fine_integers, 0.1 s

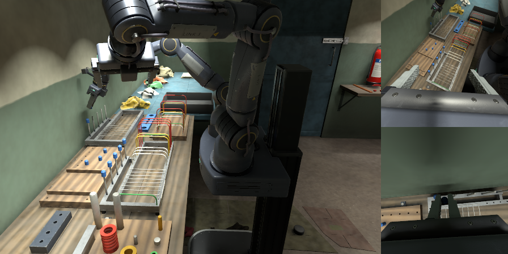R 729 -223 1050, 50 -1 -87, -2 -100 0, 14. L 363 349 1308, 28 -71 -64, -93 -37 0, 110. Base. Camera 180 951 1445, 4 -92 -39, -100 -4 0
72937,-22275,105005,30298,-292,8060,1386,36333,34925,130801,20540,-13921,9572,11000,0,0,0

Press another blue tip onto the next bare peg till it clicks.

73923,-25097,103366,30194,-758,8039,0,36358,34899,130798,20537,-13917,9566,11000,7,0,0
